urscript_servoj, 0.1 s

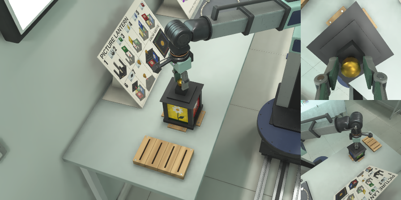R joints 41 103 133 133 0 -103 -3, 585 -464 197, 1 0 -100, -61 -79 0, 39. Torso joints 634. Camera 1430 -112 1186, -56 -33 -76, -39 92 -11
servoj([0.7161, 1.7947, 0.133, 0.133, 0.0041, -1.7908, -0.0560])
rq_move(151)
set_torso([0.634])

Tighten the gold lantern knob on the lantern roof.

servoj([0.7138, 1.7944, 0.133, 0.133, -0.0031, -1.7945, -0.6399])
